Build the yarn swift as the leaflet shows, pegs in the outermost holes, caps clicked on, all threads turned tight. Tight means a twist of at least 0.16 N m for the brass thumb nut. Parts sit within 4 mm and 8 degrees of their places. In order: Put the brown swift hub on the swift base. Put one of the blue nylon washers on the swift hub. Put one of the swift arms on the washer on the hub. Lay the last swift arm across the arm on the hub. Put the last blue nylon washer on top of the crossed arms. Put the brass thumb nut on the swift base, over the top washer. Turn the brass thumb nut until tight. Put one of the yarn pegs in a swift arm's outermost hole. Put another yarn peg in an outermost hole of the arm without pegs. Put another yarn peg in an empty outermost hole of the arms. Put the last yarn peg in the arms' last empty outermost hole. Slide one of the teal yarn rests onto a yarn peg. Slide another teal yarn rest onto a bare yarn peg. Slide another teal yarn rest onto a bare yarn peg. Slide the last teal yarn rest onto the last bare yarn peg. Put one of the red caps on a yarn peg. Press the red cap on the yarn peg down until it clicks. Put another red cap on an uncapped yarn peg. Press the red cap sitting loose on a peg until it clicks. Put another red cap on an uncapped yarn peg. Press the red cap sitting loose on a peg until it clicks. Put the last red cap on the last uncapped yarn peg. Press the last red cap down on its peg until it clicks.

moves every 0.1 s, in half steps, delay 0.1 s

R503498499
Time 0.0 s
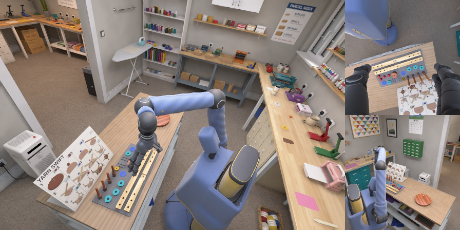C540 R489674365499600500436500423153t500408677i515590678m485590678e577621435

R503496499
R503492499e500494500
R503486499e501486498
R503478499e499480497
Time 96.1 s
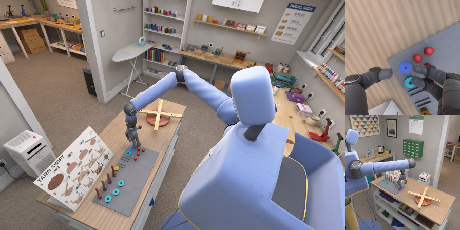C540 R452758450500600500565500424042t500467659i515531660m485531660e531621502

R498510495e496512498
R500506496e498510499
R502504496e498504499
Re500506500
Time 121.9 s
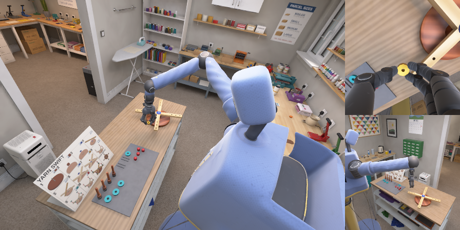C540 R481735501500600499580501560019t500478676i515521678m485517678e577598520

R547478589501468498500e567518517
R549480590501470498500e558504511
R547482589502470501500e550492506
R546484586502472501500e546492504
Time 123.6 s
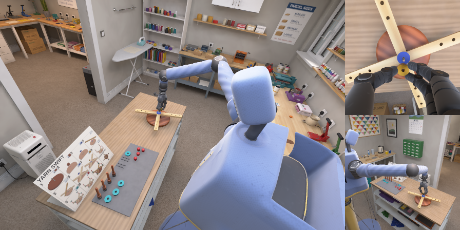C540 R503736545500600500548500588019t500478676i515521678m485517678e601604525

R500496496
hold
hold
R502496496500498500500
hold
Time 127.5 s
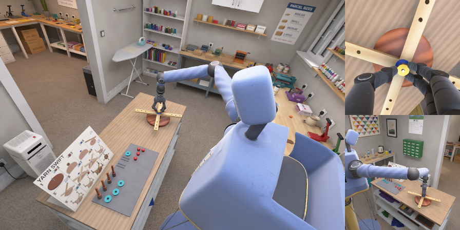C540 R499744547500600500600500502019t500478676i515521677m485517678e597617526

R498498499502596501500
R498498499502596501500
R499498497502596501500
R498498499500598500500
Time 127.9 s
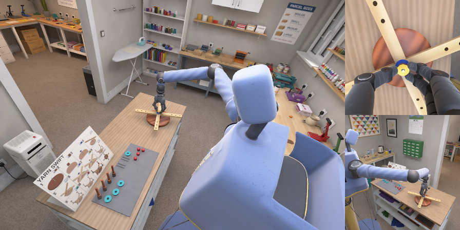C540 R499744548500600500581500442019t500478676i515521677m485517678e598620526

R500498500500596500500e498518499
R501498498502596501500
R501498498502598501500
R501498498500596500500
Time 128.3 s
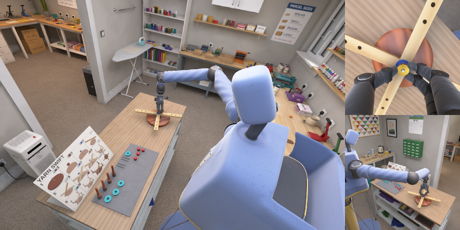C540 R499744548500600500511500401019t500478676i515521677m485517678e600626526

R501498498500596500500e497520501
R501498498503596499500
R501498498503596499500
R502498496500598500500
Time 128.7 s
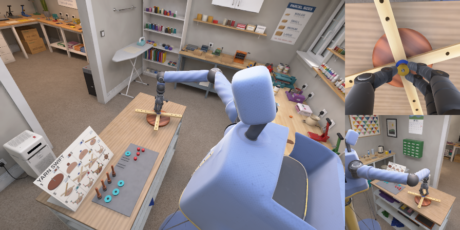C540 R499744548500600500443500418019t500478676i515521677m485517678e600630526

R502498496500598500500e498516499
R502500496500596500500
R502498496502596501500
R502498496502598501500
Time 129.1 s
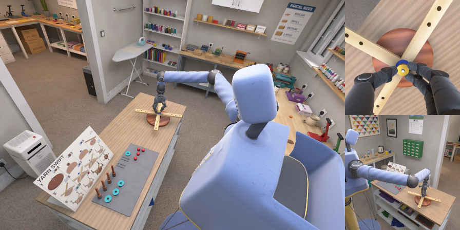C540 R499744548500600500402500479019t500477676i515521677m485517678e602633526

R502498496500596500500e496520500
R502498496500596500500
R500498494500598500500
R500498494500598500500e494516500
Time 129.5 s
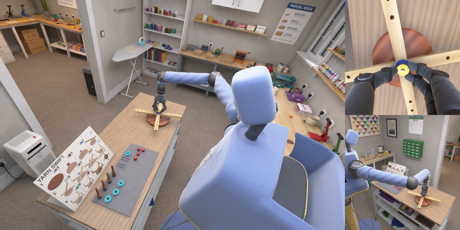C540 R500744548500600500409500542019t500477676i515521677m485517678e603636526

R500498494501596498500
R500498494500596500500
R500498494500584500500
R500498496500548500500
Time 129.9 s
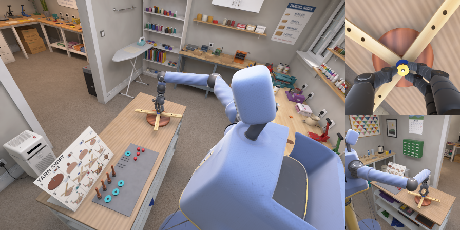C540 R500744548500600500466500594019t500477676i515521677m485517678e603640526

hold
hold
R500500496500500500500t500517493i500486495m500488496
Rt500508497i500494498m500495498
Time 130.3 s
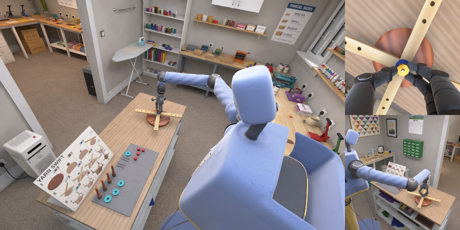C540 R500744548500600500472500596019t500477676i515521677m485517678e603640526

Rt500499500i500501500m500501500
Rt500498500i500501500m500501500
Rt500497500i500502500m500502500
Rt500496500i500503500m500503500
Ri500503500m500503500
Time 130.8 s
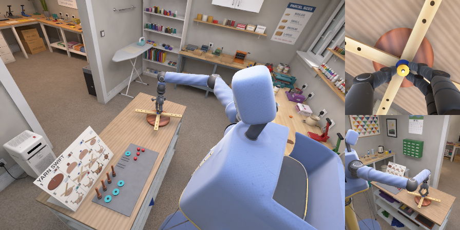C540 R500744548500600500472500596024t500475676i515523678m485519679e603640526

Rt500499500m500503500
Ri500501500m500506500
hold
R499496497500498500500
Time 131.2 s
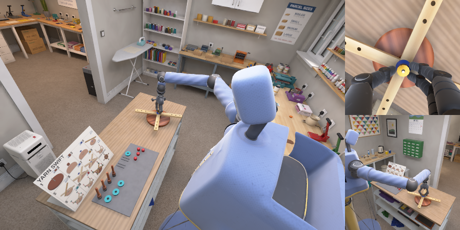C540 R500744547500600500472500596031t500472676i515526678m485526679e603640526

R501496498500472500500e493490501
R501496498500434500500
R501494498500412500500
R501496498500408500500
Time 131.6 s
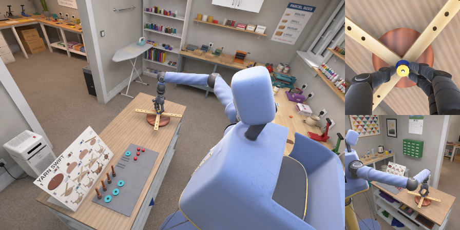C540 R500744548500600500436500576032t500472676i515526678m485527679e603638526

R500498500500406500500t500499500e491486501
R498496499500406500500
R498494499500408500500
R501496498500406500500
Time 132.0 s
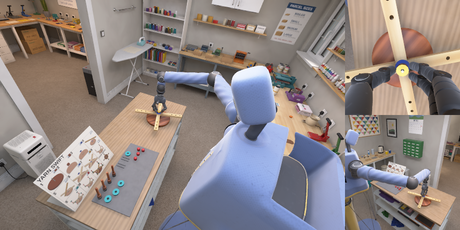C540 R500744548500600500401500515033t500472676i515526678m485527679e602635526

R499496497500408500500
R499496497500408500500e487486501
R499496497500404500500
R499496497500402500500
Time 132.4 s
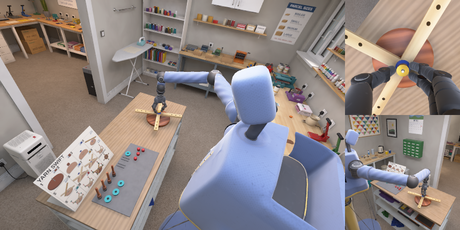C540 R499744548500600500415500447033t500472676i515526678m485527679e601631526

R500498496500402500500e488488502
R497496497500404500500
R497496497500404500500
R500494496500404500500e491486501
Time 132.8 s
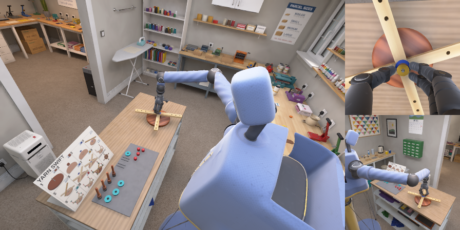C540 R499744548500600500474500403033t500472676i515526678m485527679e600628526

R500496494500404500500
R498496495500402500500e487480499
R500498494498402499500
R500496496500402500500
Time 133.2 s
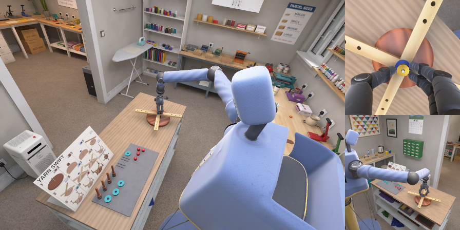C540 R499744548500600500538500407033t500472676i515526678m485527679e599625526

R502496494500404500500
R502496494500404500500e492480499
R500496496500402500500
R502496496500402500500
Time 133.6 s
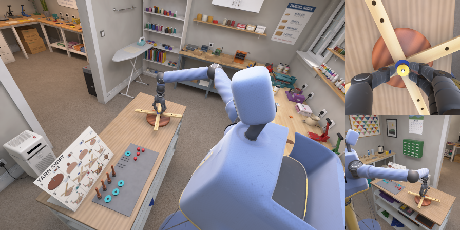C540 R499744547500600500591500457033t500472676i515526678m485527679e598620526

R502496496498402499500
R503496497498402499500
R503496497500402500500e488476497
R502496496499404502500t500501500i500499500m500497499
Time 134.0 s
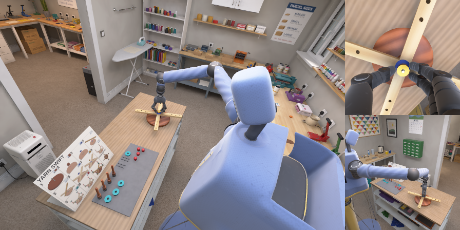C540 R499744547500600500595500530033t500472676i515526678m485527679e596616526

R502494496500402500500t500504500i500496500m500494499
R503496497500402500500
R502496496500422500500t500504500i500496500m500495500
R501496498500460500500t500504500i500496500m500496500
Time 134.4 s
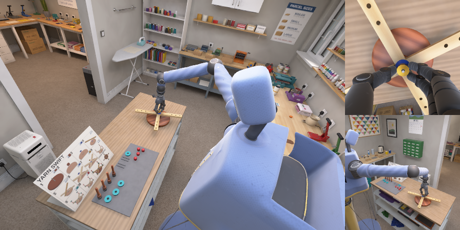C540 R500744547500600500551500586026t500475676i515523678m485522678e595610525

Rt500499500i500501500m500496500
Rm500495500
R502498496500520500500t500506498i500495499m500497499
R500498496500556500500t500514496i500489497m500492497e499516502
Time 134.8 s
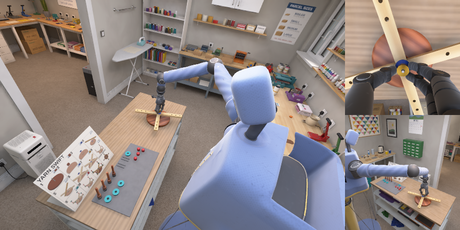C540 R499744547500600500547500588023t500475676i515523678m485519678e595610525

R500498496500586500500t500512496i500491497
R497496497500594500500t500512496i500491497m500492497
R497496497500596500500t500514495i500489496m500490496
R497496497502596501500t500516494i500488496m500489495e499524502
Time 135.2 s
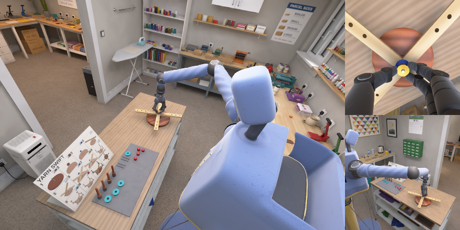C540 R499744547500600499588500547020t500477676i515522678m485518678e596613525

R499496497502596501500t500517493i500486495m500487495
R499496497500596500500t500518493i500485495
R499496497500596500500
R499496497501594498500
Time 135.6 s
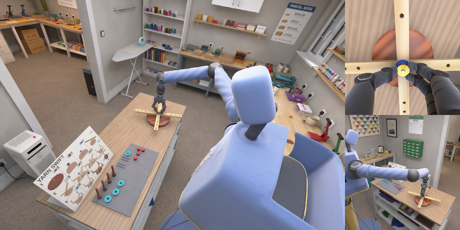C540 R499744547500600500594500466019t500478676i515521678m485518677e598620526

R499496497501594498500e497518501
R499496497502598501500
R499496497502596501500
R501496498500596500500
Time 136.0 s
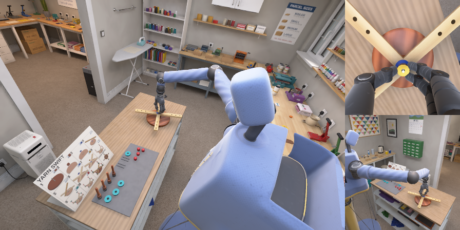C540 R499744548500600500556500417019t500478676i515521678m485518677e599623526

R501496498500596500500e497518501
R501496498500594500500
R501496498500596500500
R501496498500596500500
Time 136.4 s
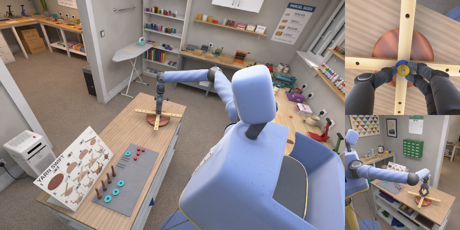C540 R499744548500600500477500403019t500478676i515521678m485518677e600628526

R501496498502596501500
R502496496503596499500e498518499
R502496496501596498500
R502496496500596500500
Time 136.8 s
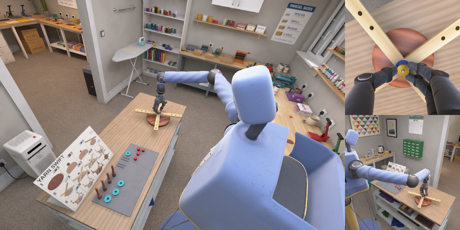C540 R499744548500600500424500436019t500478676i515521678m485517677e601631526

R502496496500596500500e498518499
R502496496502598501500
R500496496502596501500
R500496496500596500500e498514499
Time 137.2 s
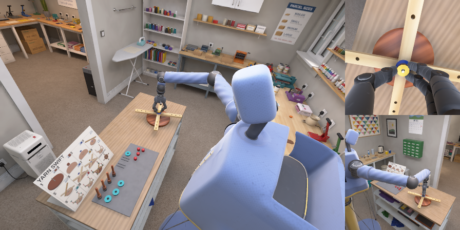C540 R500744548500600500400500503019t500478676i515521678m485517677e602634526

R500496496500596500500
R500496496500596500500
R500496496500596500500
R500496496503596499500
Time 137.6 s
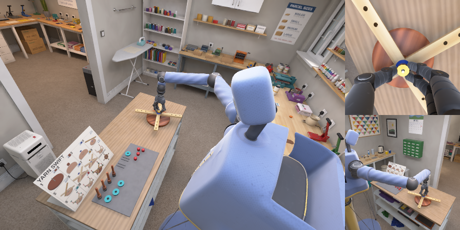C540 R500744548500600499428500569019t500478676i515521678m485517677e603637526

R500496494503596499500e496514498
R498496495500584500500
R500496496500546500500
R500496496
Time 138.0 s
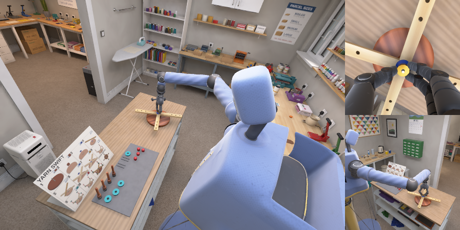C540 R500744548500600500486500599019t500478676i515521678m485517677e603641526

hold
R499496497500500500500
Rt500512496i500490497m500492498
Rt500503499i500498499m500498499
Rt500499500i500501500m500501500
Rt500498500i500502500m500502500
Rt500497500i500503500m500503500
Rt500497500i500503500m500503500
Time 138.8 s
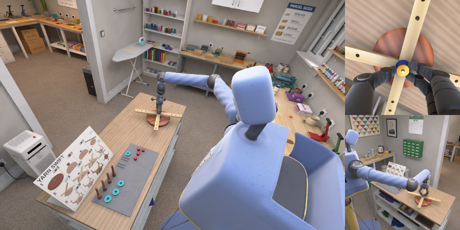C540 R500744548500600500486500599025t500475677i515524678m485520678e603641526

Rm500503500
Rt500499500m500504500
Rm500504500
Ri500501500
Rm500502500
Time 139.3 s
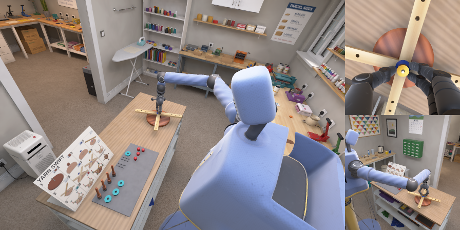C540 R500744548500600500486500599030t500473677i515526678m485525678e603641526

hold
R502496496500488500500
R502496496500452500500
R501496498500418500500t500499500e496488500
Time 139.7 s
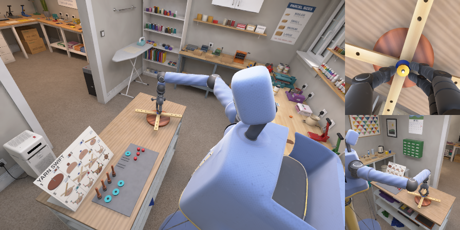C540 R500744548500600500470500595031t500473677i515526678m485526678e603640526

R500496500500406500500
R500496500500406500500
R501498498500404500500
R501496498500404500500e493484501
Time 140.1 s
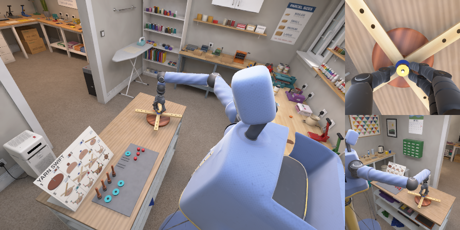C540 R500745548500600500415500552032t500472677i515526678m485526678e603638526

R499496497500404500500
R498494499500404500500
R499496497498404499500
R498496499498404499500e487484499
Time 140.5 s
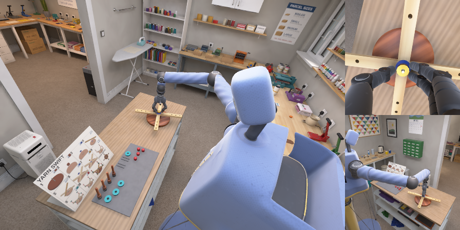C540 R499744548500600500402500482032t500472677i515526678m485526678e602634526

R499498497500404500500
R497496497500404500500
R500496496500406500500
R499494497499404502500e490484502
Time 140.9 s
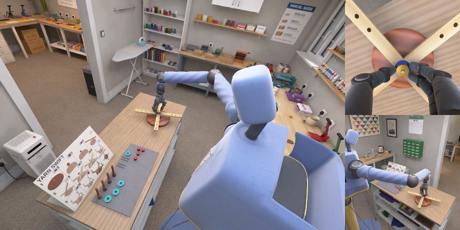C540 R499744548500600500439500421032t500472677i515526678m485526678e600631526

R500496496500404500500
R499496497500404500500
R498496495500404500500
R498496495500404500500e488482502
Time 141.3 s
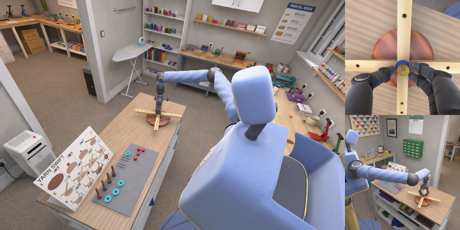C540 R499745548500600500508500400032t500472677i515526678m485526678e599627526

R500496496500404500500
R500496494500404500500
R500496494499404502500
R502496494500404500500e492484499
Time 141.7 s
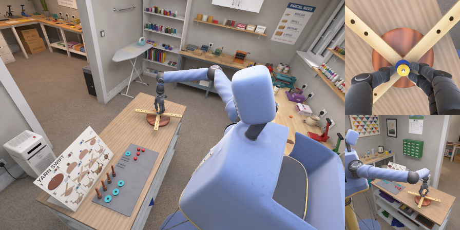C540 R499744548500600500572500431032t500472677i515526678m485526678e598623526

R502496496500404500500
R500496496500404500500
R502496494500404500500e490478498
R502496496500406500500
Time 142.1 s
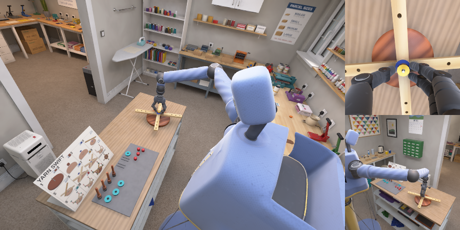C540 R499745547500600500600500497032t500472677i515526678m485526678e597617526

R503496497500404500500
R503496497498406499500
R503496497498404499500t500505500i500495500m500495500
R502496496500404500500e486476496
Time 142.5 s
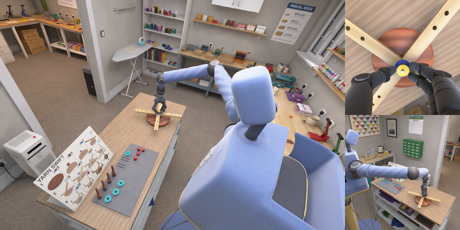C540 R499745547500600500576500565031t500473677i515526678m485525678e595613525

R502496496500412500500t500505500i500495500
R502496496500444500500t500499500i500499500m500495500
Rm500495500
R503496499500498500500i500501500m500495500
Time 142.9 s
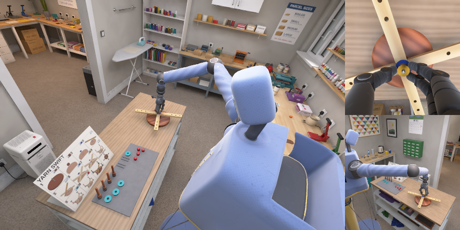C540 R499745547500600500543500591024t500475677i515523678m485520678e594609525

R501496498500506500500t500504499i500497499m500498499
R500496496500540500500t500512496i500491497m500494497
R498496495500578500500t500515495i500489496m500491496
R497498497502594501500t500511496i500491497m500492497
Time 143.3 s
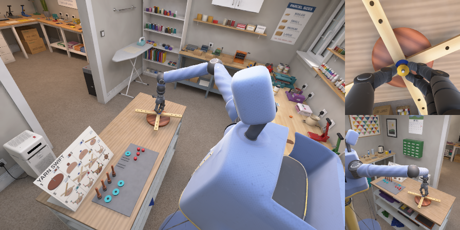C540 R499745547500600500568500574020t500477676i515521678m485518677e595612525

R499496497502596501500t500512496i500490497m500491497e501528503
R499496497500596500500t500514495i500488496m500489496
R499496497500594500500t500516494i500487496m500488496
R499496497502596501500t500517493i500486495m500487495e497522501
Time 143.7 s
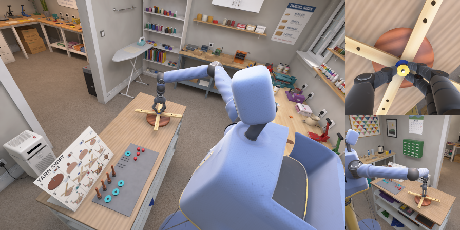C540 R499745547500600500599500510019t500478676i515521677m485517677e597617526

R499496497502596501500m500488495
R499496497500598500500t500517493
R498496499500598500500
R499496497501596498500
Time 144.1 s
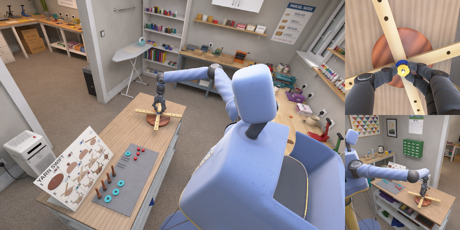C540 R499745548500600500580500440019t500478676i515521677m485517677e598622526

R499496497501594498500
R499496497502596501500
R501496498502596501500e502518501
R501496498500596500500
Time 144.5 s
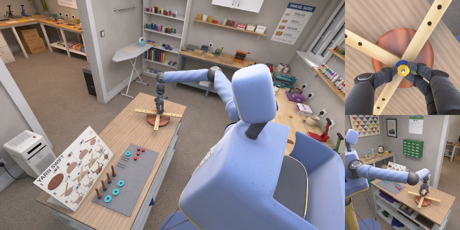C540 R499745548500600500521500402018t500478676i515521677m485517677e599626526

R501496498500596500500
R501496498500596500500e497520501
R501496498500596500500
R502496496503596499500
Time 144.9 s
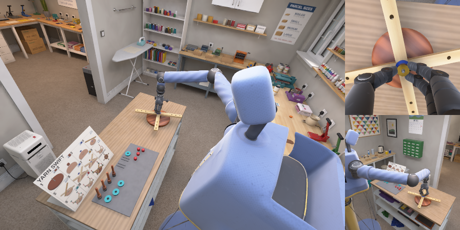C540 R499745548500600499450499414019t500478676i515521677m485517677e600630526

R502496496503596499500e498518499
R502496496500596500500
R502496496500594500500
R502496496500596500500
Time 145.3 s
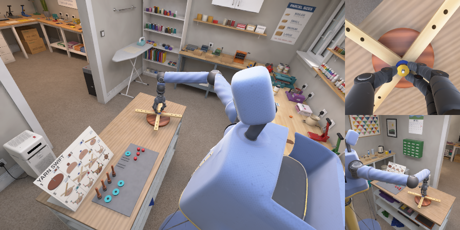C540 R499745548500600500408500460018t500478676i515520677m485517677e601633526

R502496496502596501500e503516499
R500496496502596501500
R500496496500596500500
R500496496500596500500e496518498
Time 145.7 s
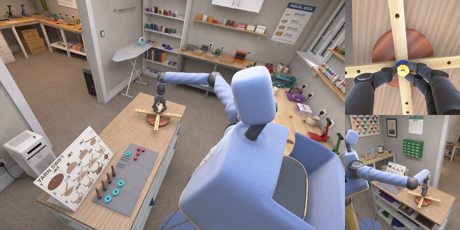C540 R500745548500600500408500540018t500478676i515520677m485517677e603637526

R500496496500596500500
R500496496500596500500
R500496496501596498500e494516498
R498496495503594499500
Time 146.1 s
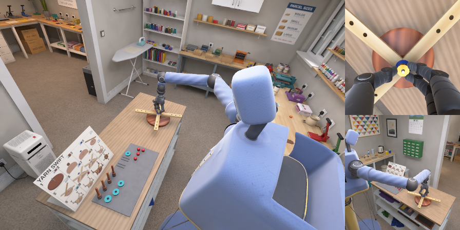C540 R500745548500600499459501591018t500478676i515520677m485517677e603640526

R498496495502564501500
R500496496500524500500
hold
hold
